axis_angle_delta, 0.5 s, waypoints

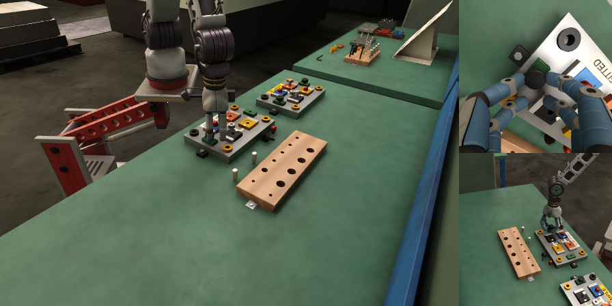R 503 -403 61, 0 1 -100, -12 99 1, 24, tips 18 -20 146, 18 20 147, -18 18 146, -18 -18 146. Base. Camera 553 -1070 503, -1 79 -61, 100 3 2

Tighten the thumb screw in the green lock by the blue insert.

position: -0.7 -1.6 0.0; rotation: -0.01 0.01 -1.00 59.5; gripper: 0.6; thumb: 0.0 3.2 -1.6; index: 0.0 -4.3 -2.5; middle: 0.0 -3.8 -2.1; ring: 0.0 3.8 -2.1
base: 0.0 0.0 0.0
